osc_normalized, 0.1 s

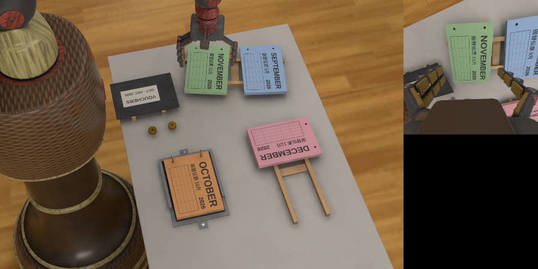R 515 44 80, -2 -2 -100, 96 -30 -1, 132. Base. Camera 234 -1084 1455, 12 54 -83, 97 -24 -1

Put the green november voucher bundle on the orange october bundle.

[0.012, 0.034, -0.022, 0.007, -0.013, -0.010, -1.00, 0.000, 0.000, 0.000]
